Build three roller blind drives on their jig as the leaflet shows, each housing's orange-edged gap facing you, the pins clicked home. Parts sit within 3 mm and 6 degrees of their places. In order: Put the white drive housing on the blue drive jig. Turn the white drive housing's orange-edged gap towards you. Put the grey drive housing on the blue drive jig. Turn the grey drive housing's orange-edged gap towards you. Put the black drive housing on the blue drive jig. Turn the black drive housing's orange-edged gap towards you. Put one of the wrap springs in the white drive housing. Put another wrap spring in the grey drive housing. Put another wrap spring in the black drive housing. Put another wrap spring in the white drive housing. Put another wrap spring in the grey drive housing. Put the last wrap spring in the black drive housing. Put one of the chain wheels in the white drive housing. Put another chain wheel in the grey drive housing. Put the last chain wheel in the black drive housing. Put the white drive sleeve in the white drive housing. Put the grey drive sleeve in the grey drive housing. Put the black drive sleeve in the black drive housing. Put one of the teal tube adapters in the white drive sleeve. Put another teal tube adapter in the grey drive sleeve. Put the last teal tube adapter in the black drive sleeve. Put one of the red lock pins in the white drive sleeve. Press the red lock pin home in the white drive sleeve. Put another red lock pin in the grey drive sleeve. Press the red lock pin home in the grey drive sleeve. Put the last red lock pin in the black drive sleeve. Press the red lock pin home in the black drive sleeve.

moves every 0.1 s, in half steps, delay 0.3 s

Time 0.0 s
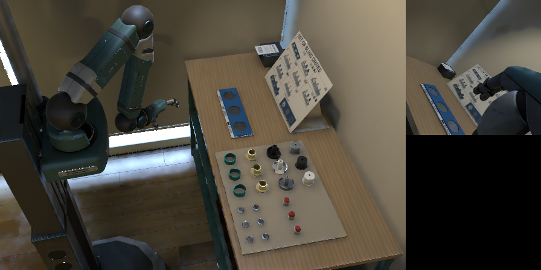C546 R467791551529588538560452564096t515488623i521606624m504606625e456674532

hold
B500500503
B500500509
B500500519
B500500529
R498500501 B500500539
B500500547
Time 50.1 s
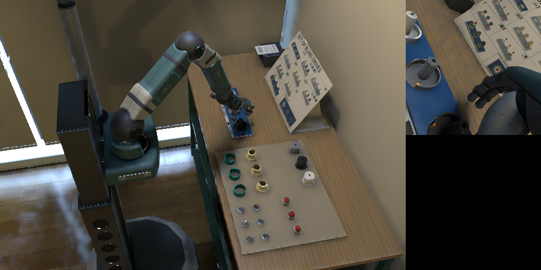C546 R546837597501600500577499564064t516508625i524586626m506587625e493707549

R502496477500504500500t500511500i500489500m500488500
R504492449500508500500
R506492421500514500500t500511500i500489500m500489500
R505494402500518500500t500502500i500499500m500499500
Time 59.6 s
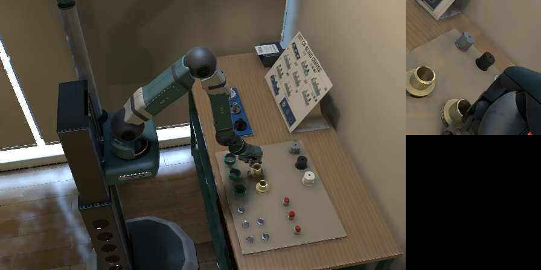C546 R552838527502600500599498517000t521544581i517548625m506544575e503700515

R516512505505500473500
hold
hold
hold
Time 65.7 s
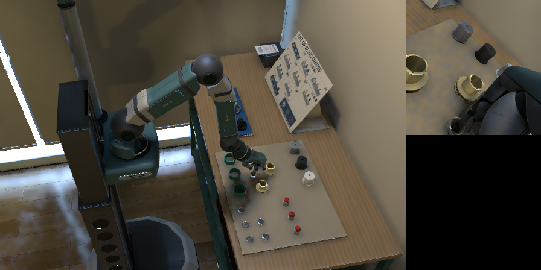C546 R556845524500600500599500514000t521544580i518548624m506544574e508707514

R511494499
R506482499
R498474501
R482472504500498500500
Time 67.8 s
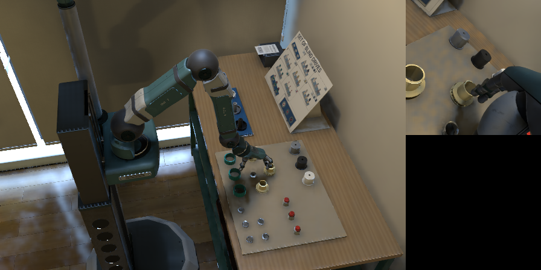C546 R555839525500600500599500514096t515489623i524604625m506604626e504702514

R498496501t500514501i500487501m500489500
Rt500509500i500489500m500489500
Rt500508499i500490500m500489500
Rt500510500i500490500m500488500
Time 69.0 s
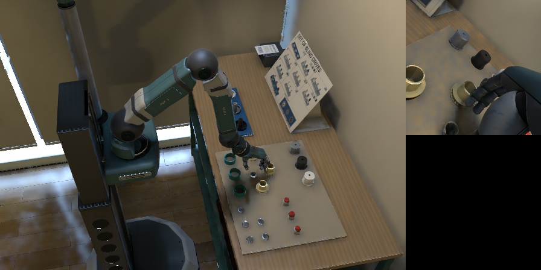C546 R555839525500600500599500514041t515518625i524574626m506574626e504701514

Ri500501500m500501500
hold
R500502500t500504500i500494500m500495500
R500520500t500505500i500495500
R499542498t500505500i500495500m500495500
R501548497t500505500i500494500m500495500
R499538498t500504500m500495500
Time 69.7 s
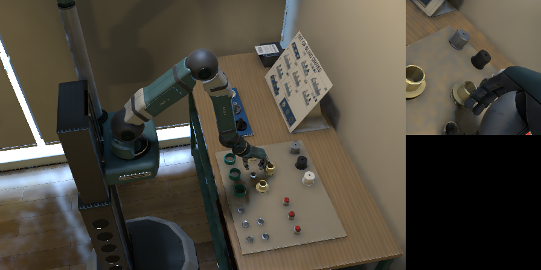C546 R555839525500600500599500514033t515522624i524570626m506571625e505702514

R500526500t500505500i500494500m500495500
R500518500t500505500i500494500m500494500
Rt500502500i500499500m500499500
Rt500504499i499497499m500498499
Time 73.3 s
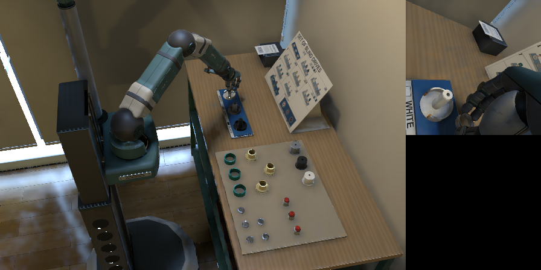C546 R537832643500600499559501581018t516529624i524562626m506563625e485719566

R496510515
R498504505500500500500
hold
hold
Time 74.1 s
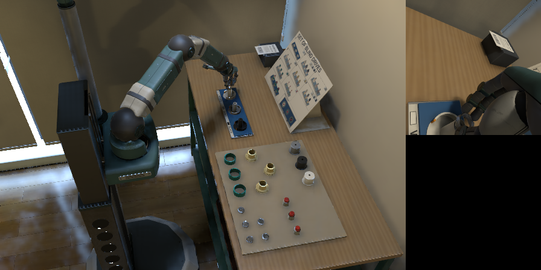C546 R536835651500600500557500582018t516529624i524562626m506563625e485725570

R500526500
R500534500
R500538500
R500536500
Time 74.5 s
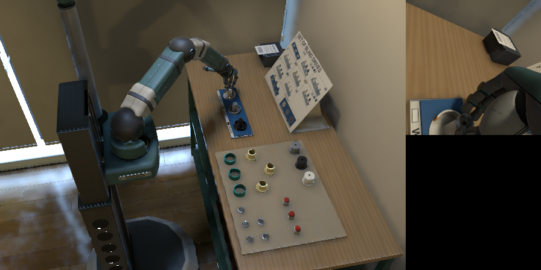C546 R536839651500600500557500582018t516529624i524562626m506563625e485728571

R500526500
R500514500
hold
hold
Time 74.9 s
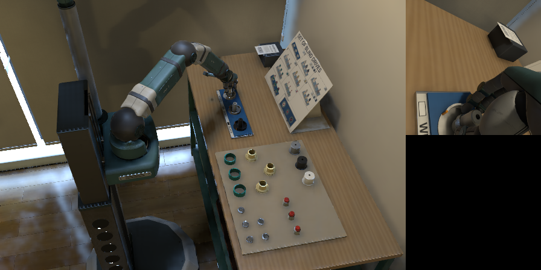C546 R536846651500600500557501582018t516529624i524562626m506563625e486734572

R500500500
hold
Rt501508498i499496499m500497499
R500498500t500503500i500499500m500499500
R500496500t500499500i500501500m500501500
R500492500t500497500i500503500m500503500
R500482500t500495500i500505500m500505500
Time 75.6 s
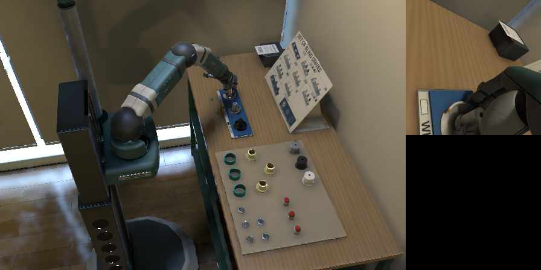C546 R536847651500600500557500582019t516529624i524562626m506563625e486734572

R500458500t500491500i500511500m500510500
R500436496t500494500m500508500
R501430475500502500500t500497500i499505500
R501440448500504500500m500501500
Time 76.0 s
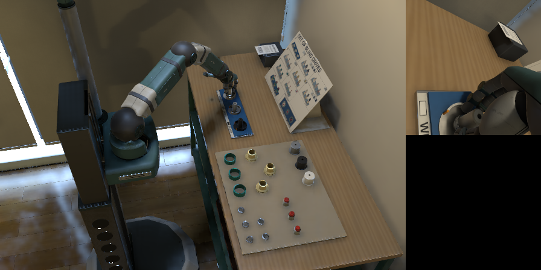C546 R536844651500600500557500582027t515524625i524566626m506567626e486731571

R501456421500508500500t500501500
R502470401500510500500
R502484392498512501500
R504490386498514501500
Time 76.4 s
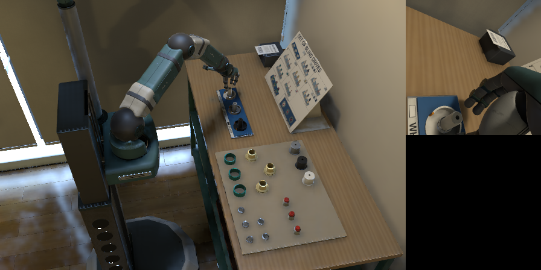C546 R536831644500600500558499581039t515520625i524573626m506574626e484716565

R504494386498514501500
R503498385498514501500
R504500386498516501500
R506500386498518501500
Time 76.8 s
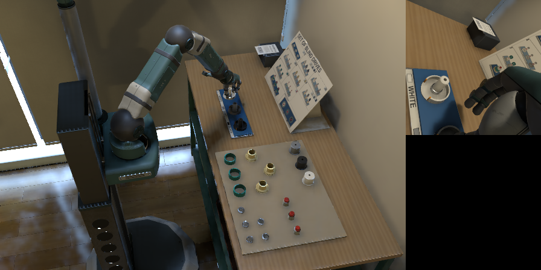C546 R536828622500600501565499576038t515521625i524573626m506573626e485704555

R506500386498518501500
R505500384498518501500
R506502386500520500500
R506502386500520500500
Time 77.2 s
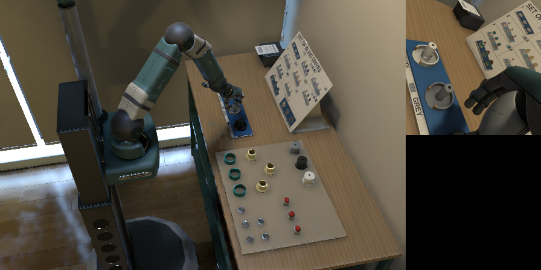C546 R537827599500600500574500567038t515521625i524573626m506573626e486697545

R506500386498522501500
R508500385498524501500
R519500386498526501500
R530502389498526501500
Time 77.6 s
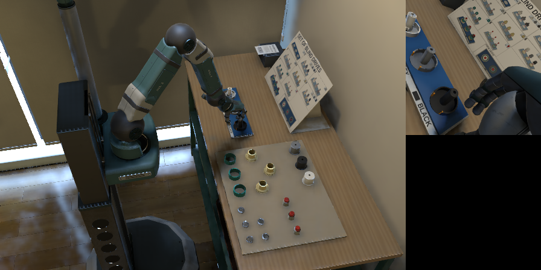C546 R537827576500600501583499556038t515521625i524573626m506573626e487693536

R536500388498528501500
R538500387499528498500
R530500385499528498500
R523500384498528501500
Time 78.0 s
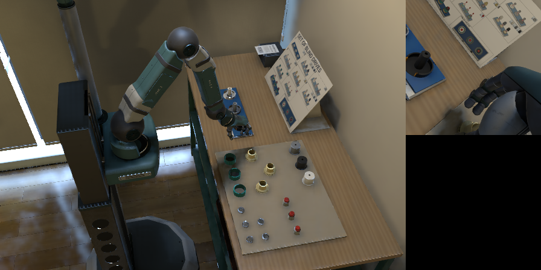C546 R541828553500600500592500540038t515521625i524573626m506573626e490691525

R518500382498530501500
R510502381500530500500
R503504380499530498500
R497506381497530499500
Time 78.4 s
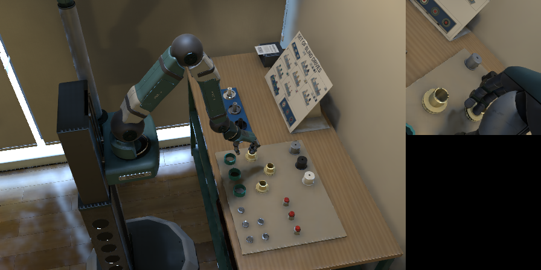C546 R546827531500600500598500520038t515521625i524573626m506573626e493691514

R491510382498530501500
R484516383498530501500
R480528387498528501500
R475540396498528501500
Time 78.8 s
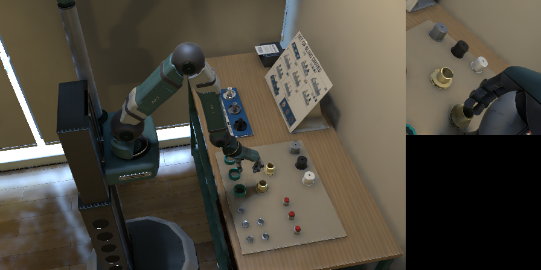C546 R546828507500600501600500499038t515521625i524573626m506573626e494691503

R477550418500522500500
R481554443499514498500
R487546469497508499500
R490532485
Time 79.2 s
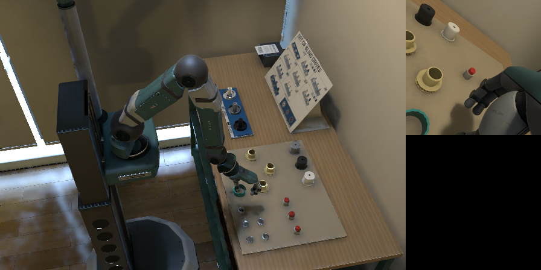C546 R542835487500600501598501478038t515521625i524573626m506573626e499696491

R495516494
R498506496
hold
hold
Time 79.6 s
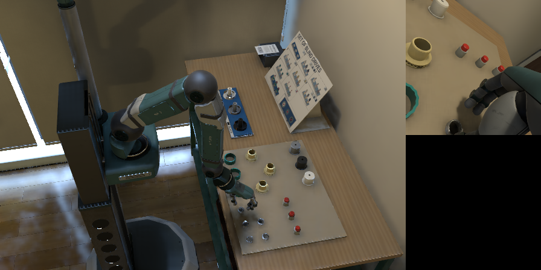C546 R540843481500600500596500474038t515521625i524573626m506573626e504703487

R501516502t500506500i500493500m500495500
R502532504
R502534504t500506500i500493500m500494500
R499524503500500500500t500505500i500493500m500494500
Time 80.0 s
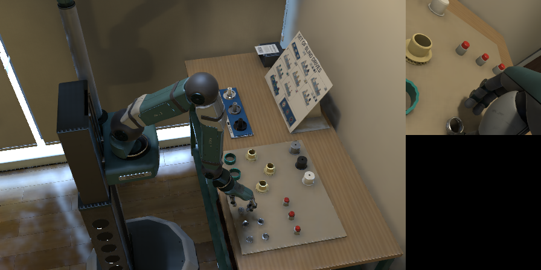C546 R539843481500600500596500474037t515521625i524573626m506573626e504704487

R498510501t500505500i500493500m500494500
Rt500505500m500494500
Rt500501499i500497499m500499499
Rt500506498i499496498m500498498
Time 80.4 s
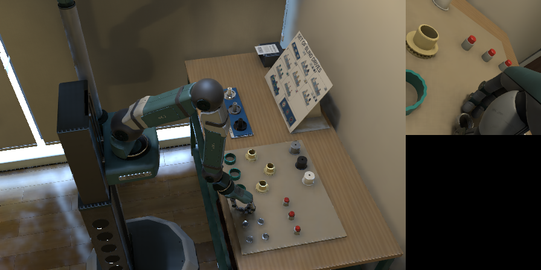C546 R539850481500600500597500474022t516528625i524564626m506565626e508709486

Rt500510497i499494498m500497498
Rt501513496i499494498m500496498
Rt501512497
Ri499494498
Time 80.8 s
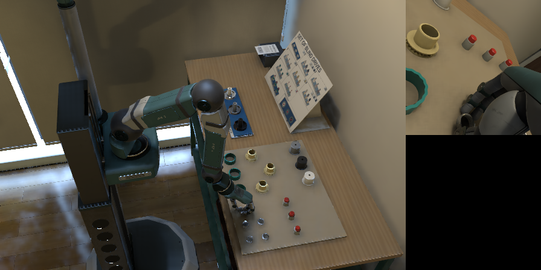C546 R539850481500600500597500474019t515528625i524562626m506564625e508709486

R500492500
R501480502
R507462510500496500500
R516448523500492500500
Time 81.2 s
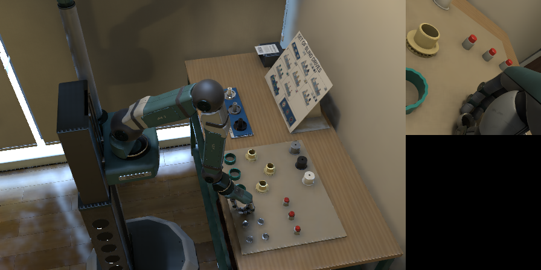C546 R539849481500600500597500474018t515530624i524561626m506564625e508708486

R524442553500484500500
R529446582500476500500
R528458602500472500500
R526470612501470502500
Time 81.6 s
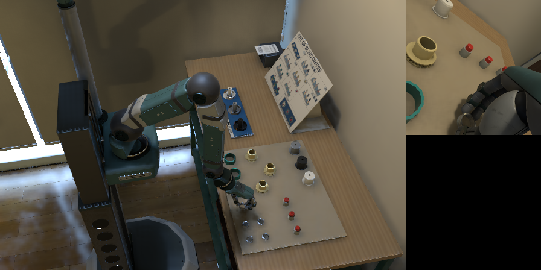C546 R542841485500600500597500478018t515529624i524561626m506564625e502699491

R520480617501470502500
R513484621502470499500
R505490623502470499500
R498492623502470499500
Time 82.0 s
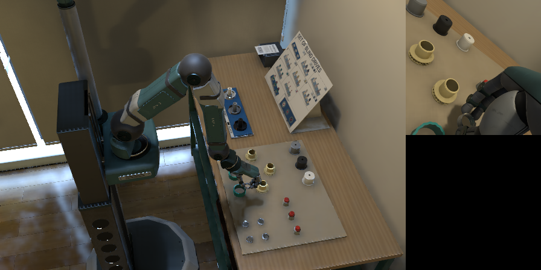C546 R547833505500600499600500498018t515530624i524561626m506564625e498694504

R490494623500470500500
R481496623500470500500
R468498621502470499500t502511497m500495499
R462500617503470501500
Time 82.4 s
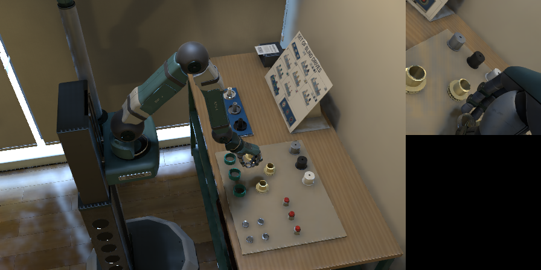C546 R548831529500600500598500520018t515530624i524561626m506564625e496693517

R469500618501472502500
R480500622501472502500
R490502623502474499500
R496502623502476499500
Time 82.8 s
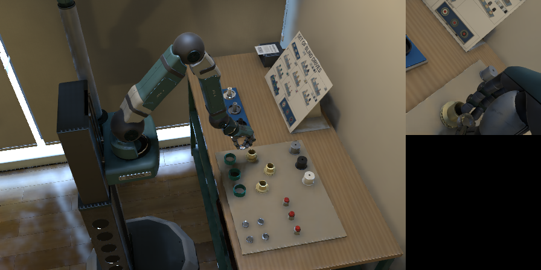C546 R542830552500600499592500540018t516529624i524561626m506564625e492694528

R498502622503478501500
R498502622503480501500
R496504623502480499500
R498504622502480499500
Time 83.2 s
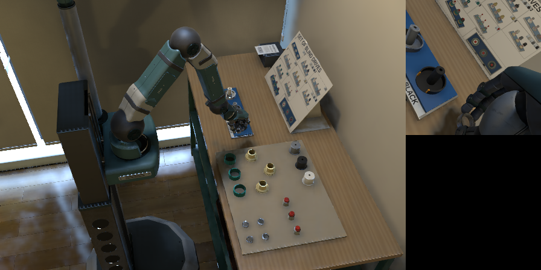C546 R541830577500600499583500556018t516529624i524561626m506564625e490697539

R499506621500482500500
R499508619500484500500
R498510604502486499500
R498512581502490499500
